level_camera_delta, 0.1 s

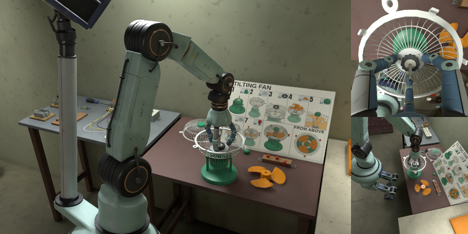R 133 651 1057, 0 100 1, 64 1 -77, 58, tips 0 -37 147, 33 19 147, -32 18 146. Base. Camera 797, -2 45 89, 100 5 0

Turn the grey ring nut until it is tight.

R500502500500452500498t500501500i498499500m500500500 B500500500
